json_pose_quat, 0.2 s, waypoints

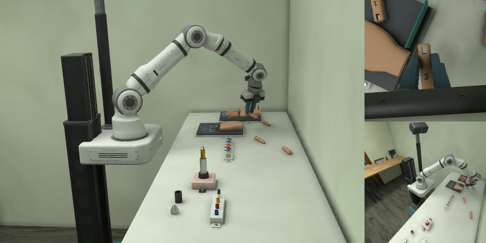R 582 370 102, -18 32 -93, 86 51 1, 17. Base. Camera 561 -1678 581, -15 96 -25, 99 14 -4
{"arm": {"position": [0.582, 0.370, 0.102], "rotation": [0.161, -0.487, -0.853, -0.095], "gripper": 0.017}, "base": [0.000, 0.000, 0.000]}

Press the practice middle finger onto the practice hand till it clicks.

{"arm": {"position": [0.569, 0.369, 0.110], "rotation": [0.151, -0.557, -0.810, -0.104], "gripper": 0.000}, "base": [0.000, 0.000, -0.001]}
